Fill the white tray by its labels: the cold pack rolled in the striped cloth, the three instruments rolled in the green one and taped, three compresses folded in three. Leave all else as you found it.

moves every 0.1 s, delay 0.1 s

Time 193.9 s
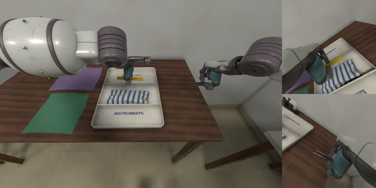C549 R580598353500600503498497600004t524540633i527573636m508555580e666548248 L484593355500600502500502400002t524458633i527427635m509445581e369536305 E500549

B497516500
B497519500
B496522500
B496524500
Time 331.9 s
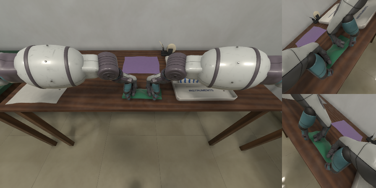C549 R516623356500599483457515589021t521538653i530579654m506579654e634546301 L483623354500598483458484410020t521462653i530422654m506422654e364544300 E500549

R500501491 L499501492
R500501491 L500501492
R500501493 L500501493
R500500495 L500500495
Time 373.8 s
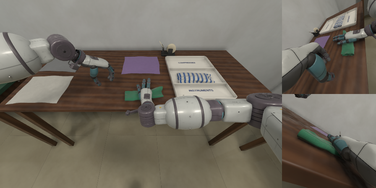C549 R506646369504587549510450586035t573628592i538677619m506690626e613586306 L445607369500600500424500435050t521477653i530407654m506407655e343541275 E500549

Rt501500500
Rt499500500
hold
Rt500500499
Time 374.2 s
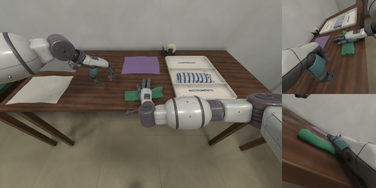C549 R506646369504587549510450586036t575627592i538677619m506690626e613586306 L445607369500600500424500435050t521477653i530407654m506407655e343541275 E500549

Rt498501500
R502503500t497502500e499499502 L502501499500499501500
R501499500e499497503 L506502495499498502500
R501493502501499499500t499500500e502494502 L510504491497496502500
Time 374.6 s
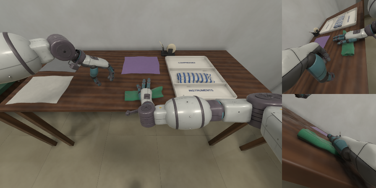C549 R506646369504587550510450586035t573628592i538677619m506690626e613586306 L445607369500600500425500434050t521477653i530407654m506407655e343541275 E500549

R502484503499498499500t499500500e506488501 L514504489497494503500
R506475504496496499500e514479500 L516505488497493504500
R511470504492493500500t501500500e523470497 L518505488497494504500
R516468504489492500500e529465493 L516506490496495503500e509496513
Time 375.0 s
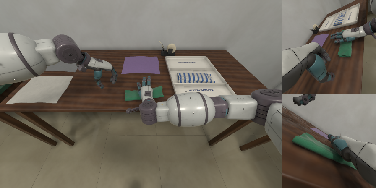C549 R507640370504588548506452587035t571628592i538677619m506690626e615581306 L451609364496600496430494429050t521477653i530407654m506407655e345540278 E500549

R519468504488492500500e530463490 L515505491497495503500
R518468502488492500500e528464489 L514504492497495503500
R517471499488493500500t501500500e524466490 L514505492497496502500
R515472496487494500500e520468491 L512505493498496502500
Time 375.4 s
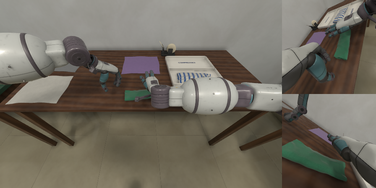C549 R513627370500594533496467594035t573628592i538677619m506690626e627566303 L457611360492599491436488424050t521477653i530407654m506407655e349539283 E500549

R515474493486495499500t498500500e518470491 L512505493498496502500
R515476490487495499500t496501500e514472491 L511505493498496502500
R514478488488495499500t495502500 L510505494498497502500
R511482489489495499500t491503501 L508504495498498501500
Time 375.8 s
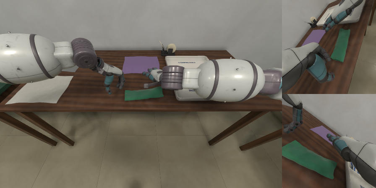C549 R520617367499599516488484598037t576626591i538677619m506690626e634554300 L462613357490599487441484421050t521477653i530407654m506407655e352539287 E500549

R508487490492496499500t495502500 L506503497498498501500
R505493494495498499500t501500500
R502497497 L501500499
hold
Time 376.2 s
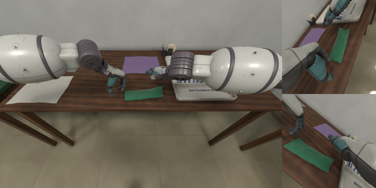C549 R523611363500600505482495598034t569629592i538677619m506690626e638548297 L464614356489598484443481420050t521477653i530407654m506407655e354540290 E500549

L500500500
hold
Rt504498501i499498502
Rt520480512i497488513m500492508
Rt526446534i495475523m500476519
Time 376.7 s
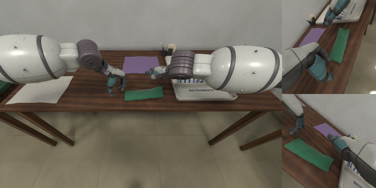C549 R523611362500600504482496598035t574628592i538677620m506690626e638548297 L464614356489598484443481420050t521477653i530407654m506407655e354540290 E500549

Rt504412553i494465527m500458525
Rt454392551i495466521m500457517
Rt425406530i497477512m500465510
Rt444445509i499487506
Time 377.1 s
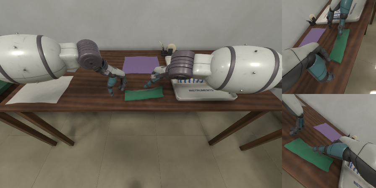C549 R523611362500600504482496598081t585545644i531642648m506649651e638548297 L464614356489598484443481420050t521477653i530407654m506407655e354540290 E500549

Rt469474497
Rt488490497i500498501
R500500500499500500500t493496499i500499501m500498500
R501500500 L501500499
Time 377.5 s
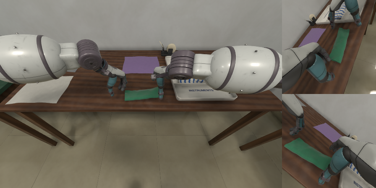C549 R523611362500600504482496598119t525488653i530630654m506631655e638548297 L464614356489598484443481420050t521477653i530407654m506407655e354540290 E500549

R503500500498499500500t499503501i500497501m500496500 L502501499499499500500
R504501499497499500500t500506502i500496501m500498500 L503501498499498501500
R505501499497499500500t500504501 L504502498499498501500
R505501499496498499500t500503500i500497500m500497500 L504502498499499501500
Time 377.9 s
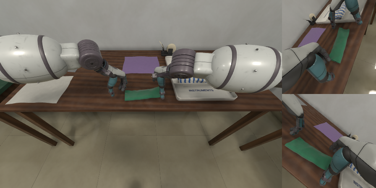C549 R524611362500600501481499598117t522490653i530627654m506628655e639548296 L465615355489598483444480419050t521477653i530407654m506407655e355540291 E500549

R505502498496498499500t500503500i500496500m500495500 L503503498499499501500
R504502498496498499500t500503500 L503503499499498501500
R504503497496498500500t500505500i500496500m500495500 L504504499498498501500
R503503498496498500500i500497500m500495500 L504503499498498501500
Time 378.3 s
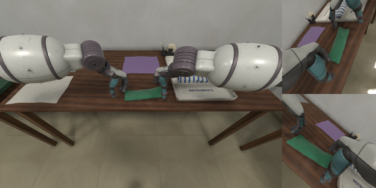C549 R526612361501600496479504598109t522494653i530622655m506624654e639547296 L466615354488598482446478419050t521477653i530407654m506407655e356540292 E500549

R503504497496499499500t499504500i500496500m500495500 L504504498
R503505496496499499500t499500500i500500499m499500500 L503504498
R502505496496498499500t500507501i500496500m500498500 L503505498
R502506495496498499500t500501500i500499500 L503505498
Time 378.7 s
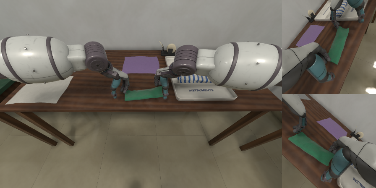C549 R528614359502599490477511597099t521499653i530617655m506619654e640547295 L468617354487597480448476418050t521477653i530407654m506407655e357540294 E500549

R502507495496498499500t500503500i500496500m500495500 L503506498
R502509495496498499500t500502499i500497500m500495500e499498501 L503506499
R502510496496498499500i500495500m500495500 L503507499
R501510497496498499500t500503500m500495500 L503507500
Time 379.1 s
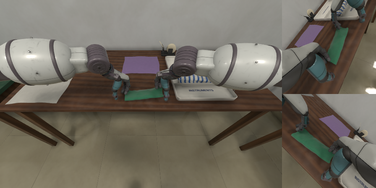C549 R529617357504599484474516595092t521502654i530613655m506615654e640547295 L469619353487597480448476418050t521477653i530407654m506407655e358542295 E500549

R501510498497499499500t500505500i500495500m500498500 L502508500
R501510499t500502500i500499500 L501508500
R501511499499500500500t500504500i500498500m500498500 L500509500
R501511499t500499500i500501500m500499500 L500509500
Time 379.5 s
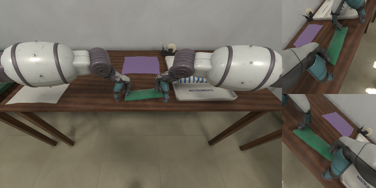C549 R529621356506598480472521594083t521507653i530609655m506611654e639548296 L470623353487597480448476418050t521477653i530407654m506407655e359543295 E500549

R500510499i500501500 L501508500
R500508500 L501506500e502499502
R500505500 L500504500
hold
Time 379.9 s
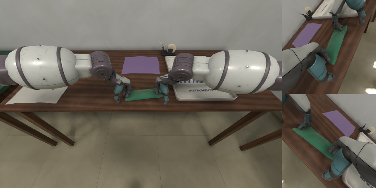C549 R529625356505598480472521594083t521506653i530609655m506610654e639550296 L470626353487597480448476418050t521477653i530407654m506407655e359544296 E500549

Ri500501500
Ri500501500
Rm500501501
R500503501i500502500 L500502502i500499501
R500503504m499502501 L500502505
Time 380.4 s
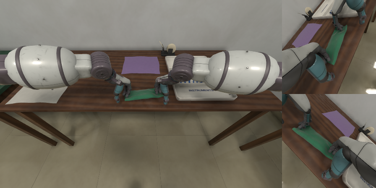C549 R529625356505598480472520594083t521506653i530609655m506609654e639550296 L470626353488597480448477418050t521477653i530407654m506407655e359544296 E500549

R500503508 L499502509
R500503512 L499502514
R500503515m500504500e495497506 L500502518i500497500
R500503516 L500502520i500496500
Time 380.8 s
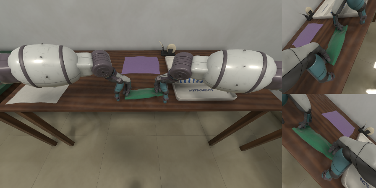C549 R529625359505598480472520594083t521506653i530610655m506609655e638550297 L470626357488597480448476418049t521477653i530409655m506407655e360544297 E500549

R501503517 L500502521
R501503517 L500502521i499495500
R501503518m500504501 L500502521i499495501
R500503517i500502500 L499502521e509498508
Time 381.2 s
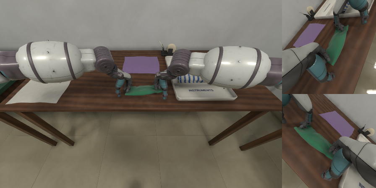C549 R529625365505598480472520594083t521506653i530610655m506610654e636550299 L470626364488597480448476418050t521477653i530408654m506407655e363545300 E500549

R500503518 L499502521e509497508
R500504517 L499502521
R501504518 L500503521i500496500
R501504517 L500503521
